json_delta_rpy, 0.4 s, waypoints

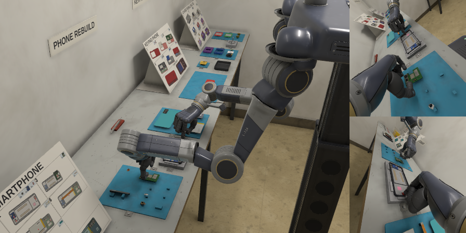R 428 -89 32, 18 34 -92, 43 82 39, 0, tips 21 44 80, 17 48 125, 6 43 74, -10 41 66, -22 39 60. L 481 176 38, 0 -4 -100, -1 100 -4, 24, tips 17 -20 106, 17 -74 108, 7 -44 74, -10 -40 66, -21 -39 60. Base. Camera 120 1131 849, 24 -84 -49, -96 -29 2

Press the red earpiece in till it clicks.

{"right": {"position": {"x": -0.3, "y": 0.0, "z": 2.0}, "rotation": {"roll": -0.5, "pitch": 0.6, "yaw": 0.0}, "thumb": {"thumb_x": -0.1, "thumb_y": 0.2, "thumb_z": 0.9}, "index": {"index_x": -0.3, "index_y": 0.0, "index_z": 0.5}, "middle": {"middle_x": 0.0, "middle_y": 0.0, "middle_z": -0.1}, "ring": {"ring_x": 0.0, "ring_y": -0.8, "ring_z": 0.8}, "little": {"little_x": 0.0, "little_y": 0.0, "little_z": -0.1}}, "left": {"position": {"x": 1.6, "y": -0.1, "z": -0.7}, "rotation": {"roll": 0.0, "pitch": 0.1, "yaw": 0.0}, "thumb": {"thumb_x": -0.4, "thumb_y": 0.1, "thumb_z": -0.1}, "index": {"index_x": 0.0, "index_y": -0.1, "index_z": 0.0}, "middle": {"middle_x": 0.0, "middle_y": 0.0, "middle_z": 0.1}, "ring": {"ring_x": 0.0, "ring_y": 0.1, "ring_z": -0.1}, "little": {"little_x": 0.2, "little_y": 0.0, "little_z": 0.1}}, "base": {"forward": -0.1, "left": 0.1, "turn_left": 0.0}}
